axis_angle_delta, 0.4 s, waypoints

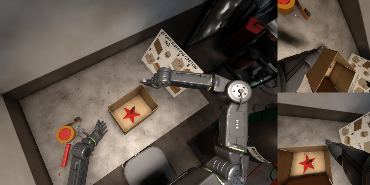R 542 -146 1057, -31 49 -81, 76 -38 -52, 22, tips 46 88 62, 22 121 82, 3 125 91, -15 122 82, -34 104 71. L 507 102 981, 13 -99 -8, -38 -12 92, 25, tips 47 -87 63, 22 -121 81, 4 -129 86, -15 -122 82, -34 -103 72. Base. Camera 353 81 1821, 25 -24 -94, -51 -86 8

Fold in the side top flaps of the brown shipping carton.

right position: 0.5 -3.0 -1.3; rotation: 0.69 0.44 -0.57 19.8; gripper: 2.3; thumb: 0.1 0.0 0.0; index: 0.1 0.0 0.0; middle: 0.0 0.3 -0.4; ring: 0.0 0.0 0.0
left position: 0.5 -1.5 0.7; rotation: 0.64 0.69 0.34 1.7; gripper: 2.5; thumb: 0.0 0.0 0.0; index: 0.0 0.1 0.1; ring: 0.0 0.0 0.0; little: 0.1 0.0 0.0
base: 0.0 0.0 0.0
